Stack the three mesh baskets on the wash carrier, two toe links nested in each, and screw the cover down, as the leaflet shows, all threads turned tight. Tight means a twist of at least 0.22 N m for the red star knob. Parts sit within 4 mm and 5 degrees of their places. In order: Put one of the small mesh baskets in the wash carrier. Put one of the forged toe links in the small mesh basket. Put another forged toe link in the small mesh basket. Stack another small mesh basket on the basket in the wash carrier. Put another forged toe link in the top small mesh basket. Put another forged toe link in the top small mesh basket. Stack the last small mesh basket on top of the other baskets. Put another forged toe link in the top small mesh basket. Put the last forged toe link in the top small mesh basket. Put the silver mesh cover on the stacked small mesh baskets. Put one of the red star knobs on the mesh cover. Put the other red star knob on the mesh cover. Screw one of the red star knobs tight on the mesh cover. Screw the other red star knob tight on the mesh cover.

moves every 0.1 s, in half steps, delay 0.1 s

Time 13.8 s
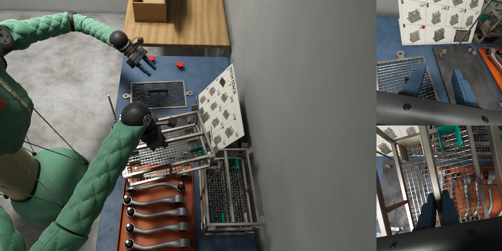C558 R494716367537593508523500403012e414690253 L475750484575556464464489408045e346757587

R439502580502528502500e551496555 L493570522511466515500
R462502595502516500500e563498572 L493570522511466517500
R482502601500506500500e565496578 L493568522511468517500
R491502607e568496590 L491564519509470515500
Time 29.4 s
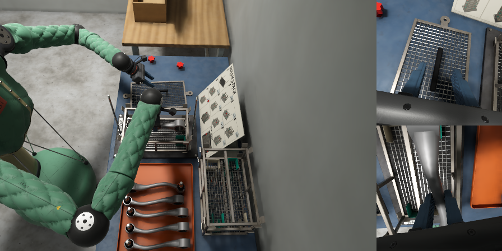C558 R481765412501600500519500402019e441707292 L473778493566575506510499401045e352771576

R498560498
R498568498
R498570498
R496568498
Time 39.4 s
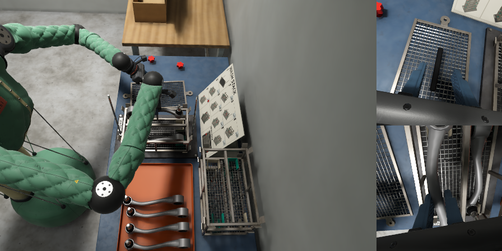C558 R480773438500600499519499402019e449712316 L473779493566575506510499401045e352772576

R498572498
R496566498e499536514
R498552498e499528512
R498536498
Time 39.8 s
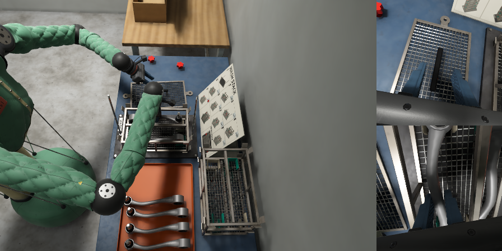C558 R480787438501600499519499402019e449718316 L473779493566575506510499401045e352772576

R498528498
R498524498
R498522498
R498520498
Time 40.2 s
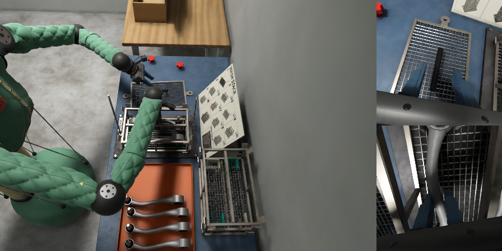C558 R480794438501600499519499402019e448722317 L473779493566575506510499401045e352771576

R498512498
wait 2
R498498498500500500510
R498498498500500500508
hold
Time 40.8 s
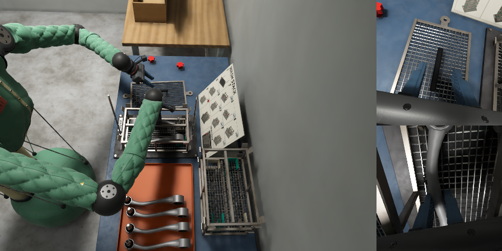C558 R480797438501600499519499402019e448724317 L473778493566575506510499401045e352771576

hold
R500484498
R500458498
R498430498
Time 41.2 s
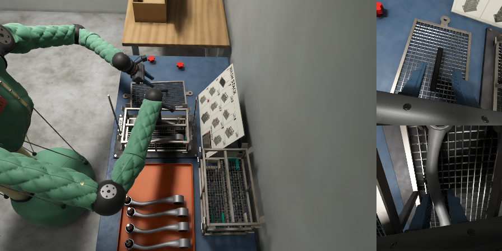C558 R480795438500600499519499402027e448722317 L473779493566575506510499401045e352771576

R498410498
R504398492500498500518
R509398483500494498500
R524404468502488496500
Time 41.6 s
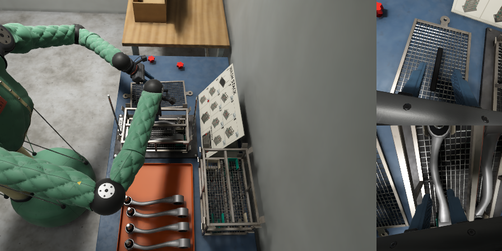C558 R480779438501600499519499402034e449715316 L472778493566574506510499401045e352771576

R541424447504478496500e492462460
R556442430506472494500e485470445
R561452422505470492500
R559458422505468492500
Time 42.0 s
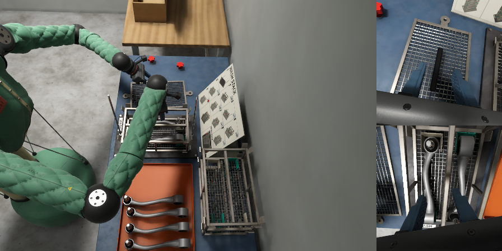C558 R489762427505600502534501406045e447705306 L473779493566575506510499401045e352772576

R561458422505468490500
R561458422505468490500
R561458422505468490500
R563460420505468490500
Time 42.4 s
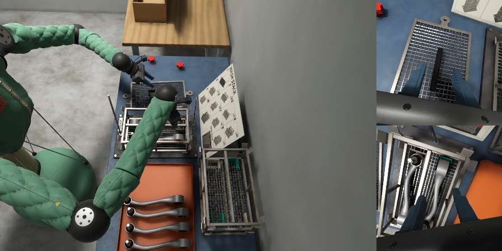C558 R503754411510599508555501416045e442702293 L473778493566575506510499401045e352771576

R561464420505468492500
R561468420508468494500
R563472418508466494500
R563478418508466494500e484506475
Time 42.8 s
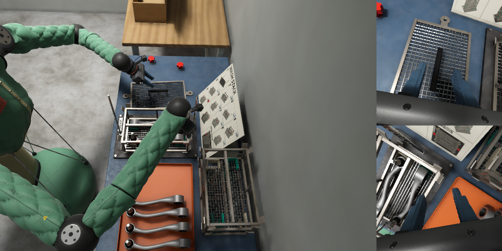C558 R517746394513598516574501432045e436701282 L473778493566575506510499401045e352771576

R563484418510468493500e491508485
R563488420510468495500e491514489
R561490418510468495500
R561488420510468495500
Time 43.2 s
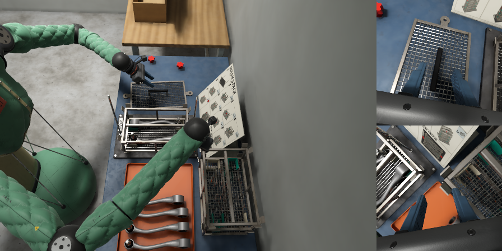C558 R533743374511596527590502456045e432702275 L472779493566575506510499401045e352771576

R563486418510468495500
R561488420510468495500
R559490420510470495500
R559488420510470495500
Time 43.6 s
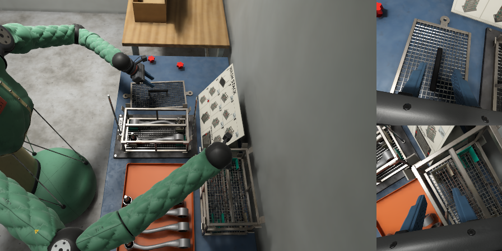C558 R545741359507593535597502476045e432704276 L473778493566575506510500401045e352771576

R557488424510470495500
R544490439508474498500
R533492454504482498500
R518492471502490498500
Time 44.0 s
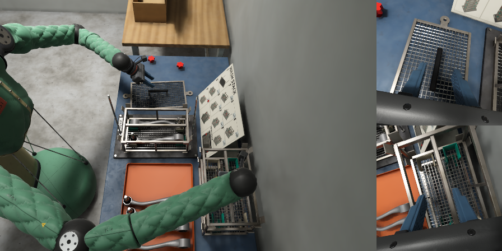C558 R558739343500590543600501498045e437704283 L473778492566575507510500401045e352771576

R505492488
hold
R498498500
hold
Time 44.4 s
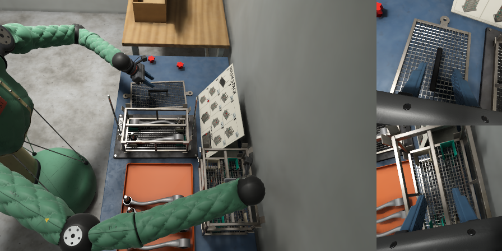C558 R561739339498590544600500503045e438703285 L473778492566575506510500401045e352771576

R498508502
R498526508
R497546512500498498500
R497560516
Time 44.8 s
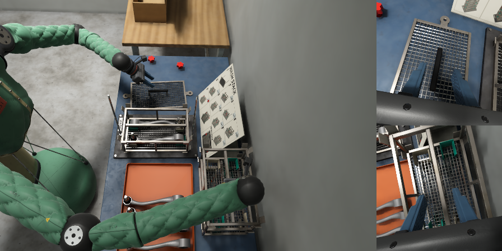C558 R561742340499590544600500502045e438705286 L473778493566575506510500401045e352771576

R499562514
R499554514
R497540510
R495532508
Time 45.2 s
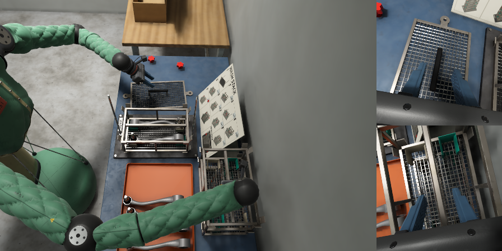C558 R561755343499590544600500503045e438711287 L473778493566575506510500401045e352771576

R496520506
R498508504
hold
hold
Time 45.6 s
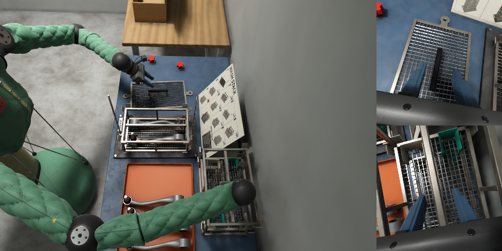C558 R561760344499590544600500503045e438714287 L473778493566575506510500401045e352771576

R496496500500500500460
R496498500500500500460
R498498498500500500460
hold
R498496500500500500475
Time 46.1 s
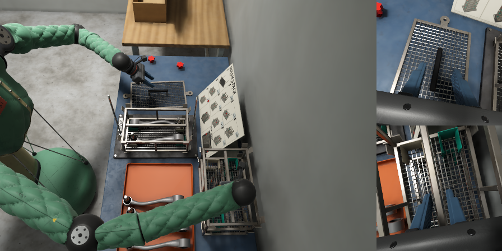C558 R561761344499590544600500503012e438714287 L473778493566575506510500401045e352771576

hold
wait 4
R496470500
R496442500
R498406500
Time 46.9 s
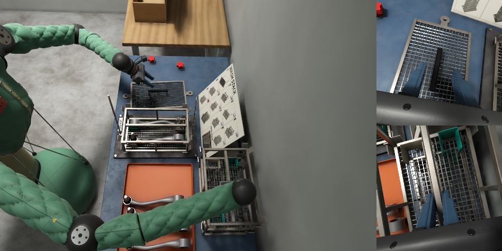C558 R561758344498590543600500503012e438713287 L473779492566575507510500401045e352771576

R496384500
R496374500
R496378500
R496384502
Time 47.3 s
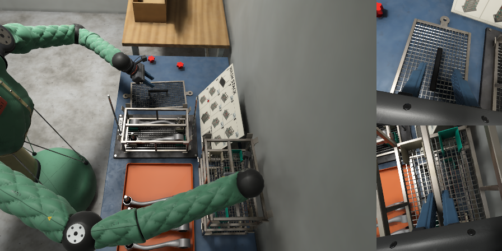C558 R561736344498590543600500503012e439704287 L472778493566574507510500401045e351771576

R492390504500504498500e512448525
R469400512500518498500e491460487
R441418518502532498500
R419450523502544500500
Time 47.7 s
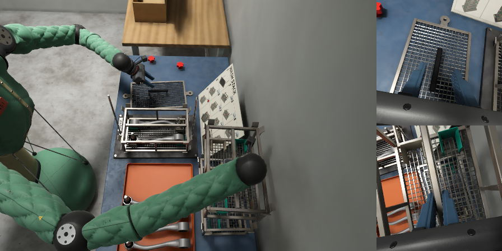C558 R557715346504590542600499493012e437693284 L473779493566575506510499401045e352772576

R408478530502550500500
R400496534502554502500
R402500534502552502500
R400502534502552502500
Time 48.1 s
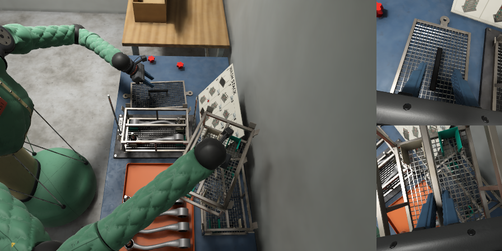C558 R535713354523590537586499449012e422693262 L472778492566574507510500401045e352772576

R400502534502552500500
R400500534502552500500
R398500534500552500500e481490481
R398500532500552502500e489488491
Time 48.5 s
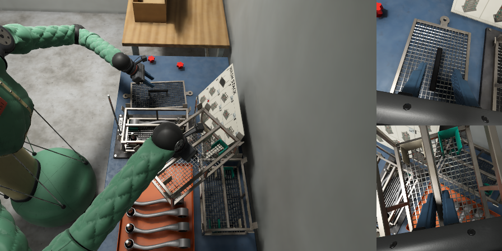C558 R514715361537590524557499418012e413692253 L473778492566574507510500401045e352772576

R398502534502552500500e494490494
R398504536502552500500e506494508
R404500542500548500500e519490519
R418502561500540502500e538490538
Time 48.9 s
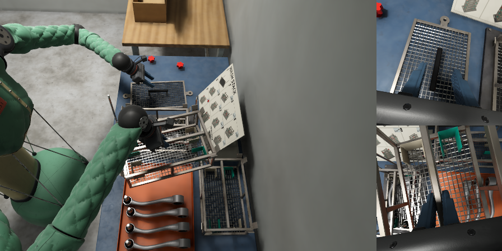C558 R495716367543590510524499403012e412689252 L473778492566574507510500401045e352771576

R433504580500532502500e558488563
R460502597500518500500e567490574
R478502606e569496582
R489502609e570500592
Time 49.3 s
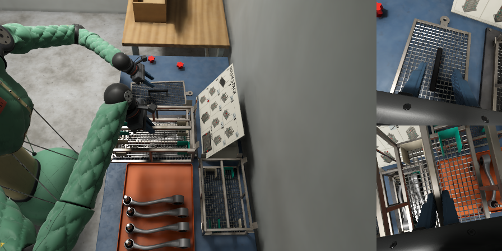C558 R483718384544590500502499400012e422686263 L473779493566575507510500401045e352771576

R491506611502498500500e568504598
R494514603e560510594
R494530597e554516591
R493548583e543524577
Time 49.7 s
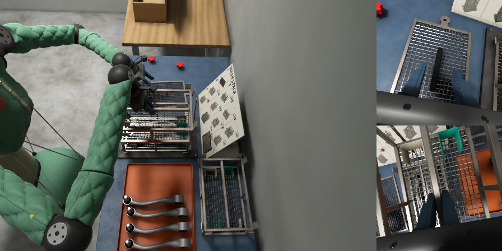C558 R482724410544590501503500400012e438687286 L473779493566575506510499401045e352771576

R494564572e536532570
R495574554
R496570538
R495564520
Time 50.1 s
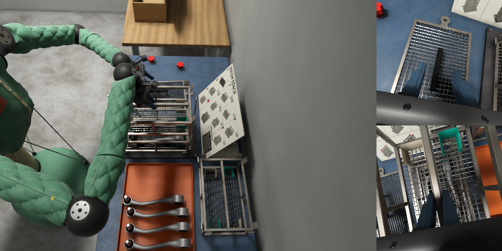C558 R482738423544590501503500400012e443692296 L473778493566575506510499401045e352772576

R497544508
R496518500
hold
hold
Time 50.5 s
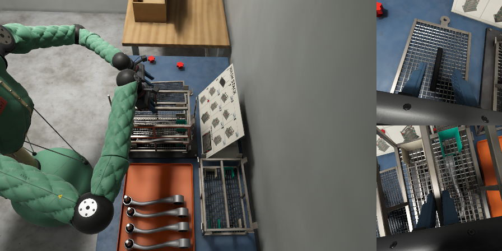C558 R482748425544590501503500400012e445699299 L473779493566575506510499401045e352772576

R496508496
R498524496500502498500
R498528496
R496520498e502512508
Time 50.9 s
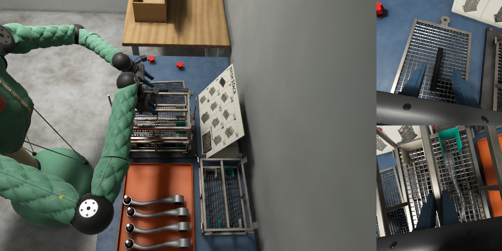C558 R482753425545590501502500400012e445702299 L473779493566575506510499401045e352772576

R494518498e502510508
R496516498 Le504502496
R498506496
R496494496500500500500
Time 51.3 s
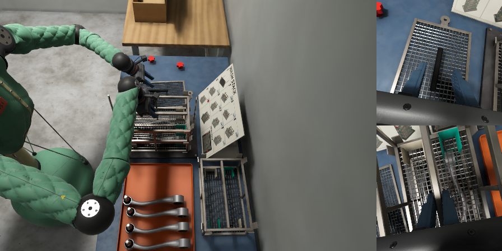C558 R482757425544590501503500400012e445703299 L473778493566575506510499401045e352772576

hold
hold
R500498498500500500522
hold
R498498498
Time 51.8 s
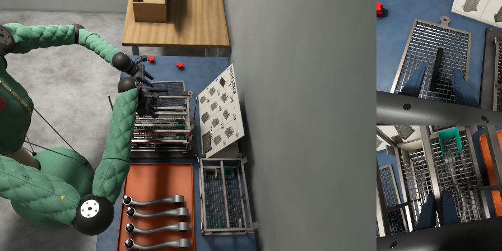C558 R482757425544590501503500400012e444703299 L473778493566575506510499401045e352771576

hold
R498496498
R498474498
R498450494
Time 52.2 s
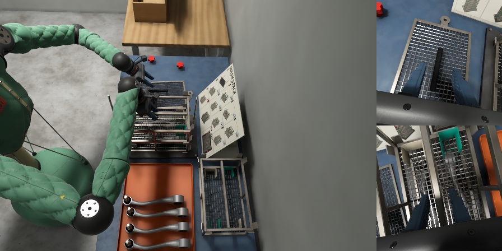C558 R482757425544590501503500400034e445703299 L473779493566575506510499401045e352771576

R499432478500500502500
R497430456498498506500
R497456426499496510500
R498490406501496512500
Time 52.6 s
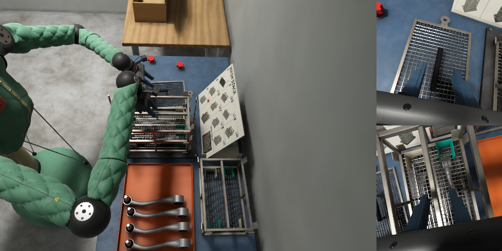C558 R482745420542591501503499400034e443697295 L473779493566575506510499401045e352771576

R501506394501496514500
R500512398499496514500e455510423
R498518400499496514500e453506427
R498522402499496514500
